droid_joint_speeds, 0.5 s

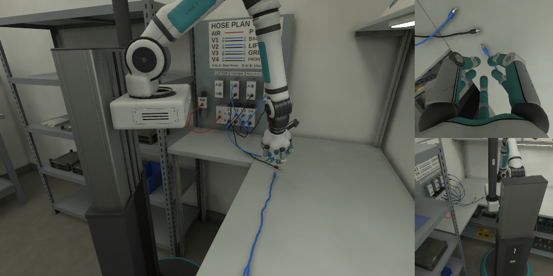R joints 0 43 124 81 22 36, 499 99 118, 15 38 -91, -38 -83 -41, 33, tips 0 -24 146, 24 -8 146, 14 20 146, -14 20 146, -24 -8 146. Torso joints 895. Base. Camera 224 -713 530, 1 93 -37, 100 -2 -2

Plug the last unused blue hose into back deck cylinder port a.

[-0.02, 0.49, -0.23, 0.82, 0.24, -0.85, 0.79, 0.000, -0.006, 0.004, 0.007, -0.002, 0.004, 0.005, 0.007, 0.005, -0.007, 0.007, 0.005, -0.008, -0.004, 0.005, 0.000, 0.000, 0.000, 0.000]
